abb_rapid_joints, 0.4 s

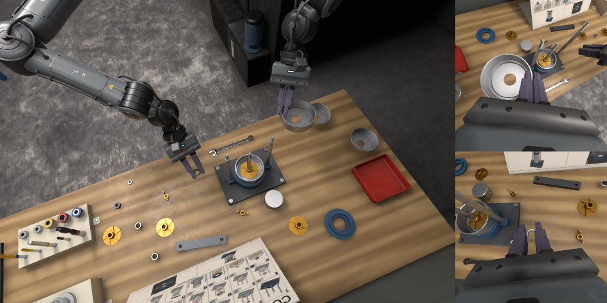R joints 81 52 -107 107 -33 -35 -63, 583 -223 107, 63 12 -76, 18 -98 0, 20. L joints 82 41 -82 112 -59 -26 -64, 558 67 237, 52 -37 -77, -57 -82 0, 5. Torso joints 456. Base. Camera 883 -183 821, -42 9 -90, 36 93 -7
T_ROB_R: MoveAbsJ [81.4,52.4,-106.7,106.7,-32.9,-35.3,-62.7], vmax, fine, tool0;
T_ROB_R: g_MoveTo 19.7;
T_ROB_L: MoveAbsJ [81.6,40.8,-82.5,111.7,-58.6,-26.0,-64.3], vmax, fine, tool0;
T_ROB_L: g_MoveTo 5.0;
Set_torso [456.3];
Set_base [0.0,0.0,0.0];

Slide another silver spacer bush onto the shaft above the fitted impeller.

T_ROB_R: MoveAbsJ [87.0,43.3,-101.9,110.1,-48.0,-36.8,-49.1], vmax, fine, tool0;
T_ROB_R: g_MoveTo 0.0;
T_ROB_L: MoveAbsJ [81.8,40.8,-82.4,111.8,-58.8,-26.1,-64.1], vmax, fine, tool0;
T_ROB_L: g_MoveTo 0.0;
Set_torso [455.2];
Set_base [-0.3,-0.1,0.0];
